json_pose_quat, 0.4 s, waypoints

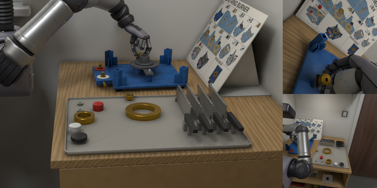R 507 140 69, -1 0 -100, 91 -41 -1, 18, tips 10 23 104, 21 53 105, 5 54 105, -8 35 47. Base. Camera 290 -1520 549, 12 93 -36, 99 -13 2
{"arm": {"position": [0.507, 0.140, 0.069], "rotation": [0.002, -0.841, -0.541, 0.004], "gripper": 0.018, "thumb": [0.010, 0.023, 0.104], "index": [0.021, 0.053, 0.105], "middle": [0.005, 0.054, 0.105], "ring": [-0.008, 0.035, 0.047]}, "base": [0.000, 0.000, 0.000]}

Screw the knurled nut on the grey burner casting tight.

{"arm": {"position": [0.505, 0.139, 0.069], "rotation": [0.000, -0.882, -0.472, 0.003], "gripper": 0.003, "thumb": [0.018, 0.038, 0.100], "index": [0.018, 0.045, 0.102], "middle": [0.005, 0.046, 0.103], "ring": [-0.009, 0.036, 0.047]}}
